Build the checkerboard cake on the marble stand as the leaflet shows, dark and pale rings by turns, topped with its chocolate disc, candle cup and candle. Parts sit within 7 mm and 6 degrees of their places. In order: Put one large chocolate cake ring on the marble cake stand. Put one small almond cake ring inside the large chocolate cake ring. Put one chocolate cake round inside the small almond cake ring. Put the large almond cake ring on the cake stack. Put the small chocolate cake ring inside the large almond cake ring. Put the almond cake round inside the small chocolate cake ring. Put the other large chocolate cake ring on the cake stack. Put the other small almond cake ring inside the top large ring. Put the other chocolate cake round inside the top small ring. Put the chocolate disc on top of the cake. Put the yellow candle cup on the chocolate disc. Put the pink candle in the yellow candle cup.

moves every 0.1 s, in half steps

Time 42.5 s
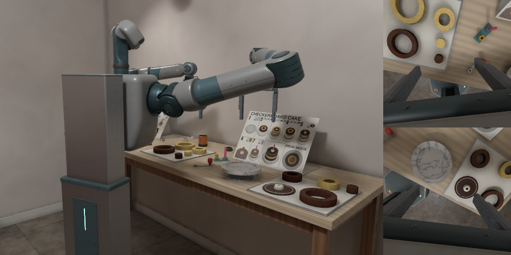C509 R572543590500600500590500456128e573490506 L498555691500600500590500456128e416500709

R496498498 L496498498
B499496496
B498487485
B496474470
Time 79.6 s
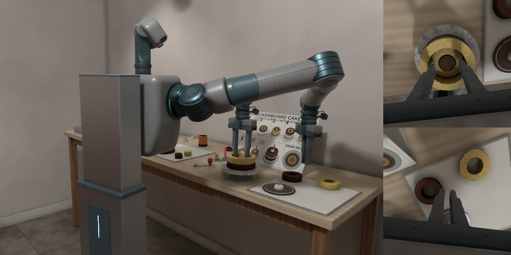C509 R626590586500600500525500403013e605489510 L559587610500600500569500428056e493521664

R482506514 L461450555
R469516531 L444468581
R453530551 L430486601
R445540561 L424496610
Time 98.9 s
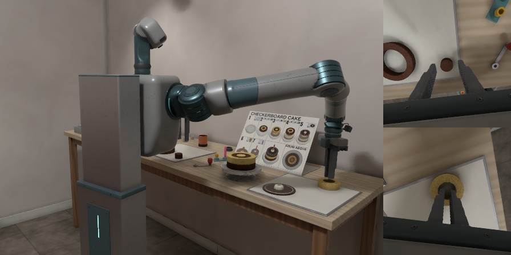C509 R647601573500600500525500403012e607497507 L488587694501600500569499428053e405521707

L410510606
L408510606e412498492
L408510606
L410512604
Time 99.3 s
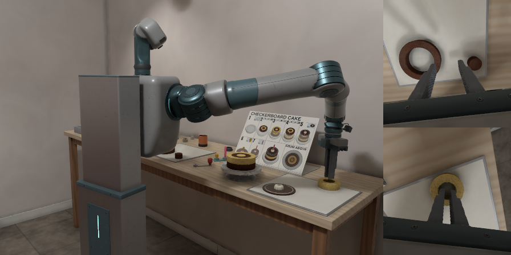C509 R647601573499600500525500403012e607497507 L473588712501600500569499428053e389521706

L416520598
L426530586
L447542559
L471546533
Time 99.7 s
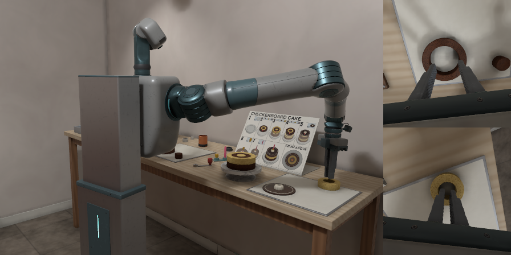C509 R647601573500600500525500403012e607497507 L462594725501600500569499428053e379523704

L488536512
hold
hold
hold
hold
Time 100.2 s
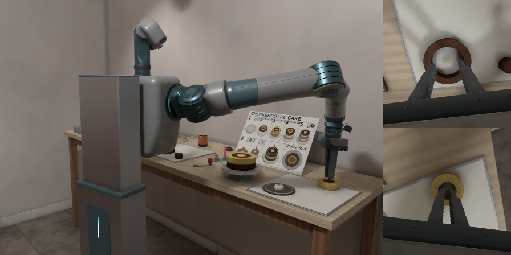C509 R647601573500600500525500403012e607497507 L461598726500600500569500428053e378525703

hold
hold
L500500498
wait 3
L494514496
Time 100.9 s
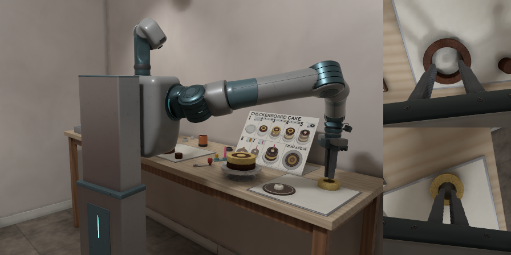C509 R647601573500600500525500403012e607497507 L461598726500600500569500428053e379525703

L492530494
L492546494
L494550496
L496546498500500500500
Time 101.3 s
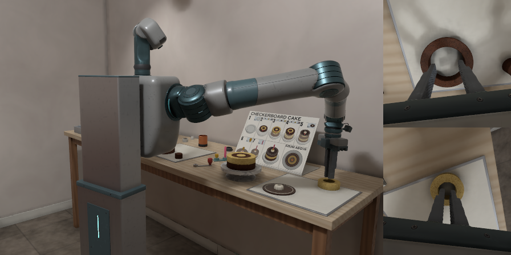C509 R647601573500600500525500403012e607497507 L460604725500600500569500428053e378528703

L498538498
L498524500
hold
hold
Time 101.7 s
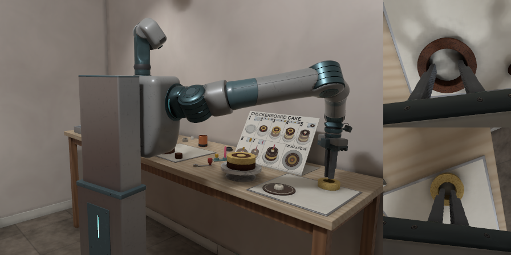C509 R647601573500600500525500403012e607497507 L460609725500600500569500428053e378530703

hold
hold
L498498498500500500516
hold
hold
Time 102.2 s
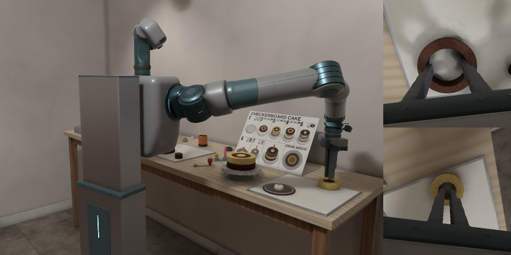C509 R647601573500600500525500403012e607497507 L460609725500600500569500428066e378530703

hold
R498506498 L498492498
R498524498 L498482500
R500538498 L498466500
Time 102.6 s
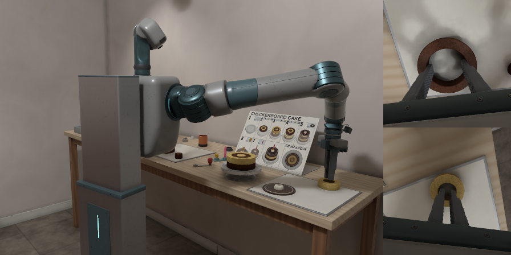C509 R647603573499600500525500403012e607498508 L460608725500600500569500428066e378530703

R500544498 L498454500
R500534500 L504444494
L512434484
R498504500500500498500 L529432461
